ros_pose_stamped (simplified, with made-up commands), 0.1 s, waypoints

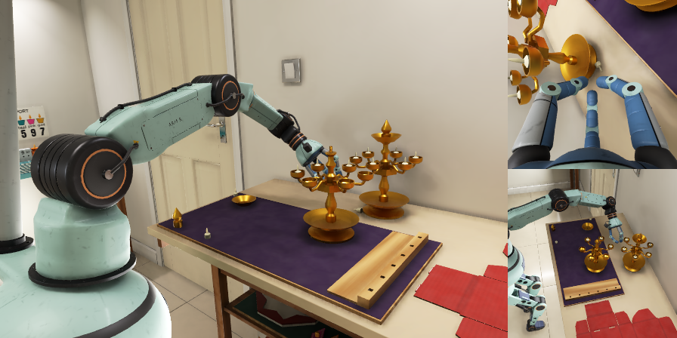R 674 -129 105, 7 -75 -66, -6 66 -75, 16, tips 0 -16 147, 14 8 147, -14 8 147. Base. Camera -299 -571 418, 76 60 -25, 60 -79 -6
pose: {position: {x: 0.6740, y: -0.1292, z: 0.1053}, orientation: {x: -0.041, y: 0.911, z: -0.410, w: 0.019}}
gripper: {position: 0.0161}
thumb: {thumb_x: 0.0000, thumb_y: -0.0164, thumb_z: 0.1470}
index: {index_x: 0.0138, index_y: 0.0077, index_z: 0.1465}
middle: {middle_x: -0.0141, middle_y: 0.0077, middle_z: 0.1465}
base: {forward: 0.0000, left: 0.0000, turn_left: 0.000}

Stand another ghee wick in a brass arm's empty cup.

pose: {position: {x: 0.6797, y: -0.1500, z: 0.0553}, orientation: {x: -0.042, y: 0.910, z: -0.412, w: 0.020}}
gripper: {position: 0.0162}
thumb: {thumb_x: 0.0000, thumb_y: -0.0160, thumb_z: 0.1467}
index: {index_x: 0.0137, index_y: 0.0078, index_z: 0.1465}
middle: {middle_x: -0.0149, middle_y: 0.0076, middle_z: 0.1464}
base: {forward: 0.0005, left: 0.0004, turn_left: 0.000}
